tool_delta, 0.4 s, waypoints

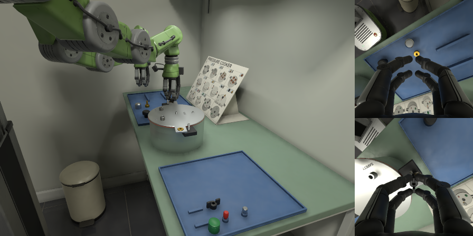R -26 313 944, 0 100 0, 29 0 96, 4, tips 18 -10 146, 18 10 147, -18 10 147, -18 -10 146. L -192 316 1179, 0 100 -1, 19 0 98, 5, tips 19 10 147, 18 -11 147, -18 -11 147, -18 11 146. Base. Camera 465, 0 41 91, 100 1 0

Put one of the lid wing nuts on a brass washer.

R500500487501500499526t500486501i500513500m500514500r500487500 L500500500500501499499i500500500m500500500r500499500 B500500500
